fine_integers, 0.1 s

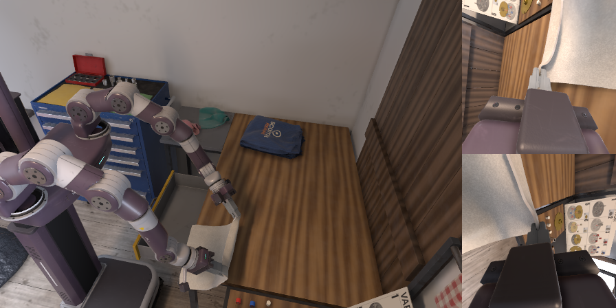R 651 -128 915, 78 18 -61, 62 -1 79, 4. L 653 123 912, 67 -51 -54, -62 0 -78, 3. Base. Camera 745 -642 1865, -12 76 -64, 98 19 3
65070,-12847,91463,16543,17930,9979,445,65345,12251,91171,-15498,20251,-13438,278,0,0,0

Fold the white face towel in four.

65038,-12873,91448,16545,17935,9970,652,65396,12268,91160,-15495,20263,-13426,129,0,-2,0
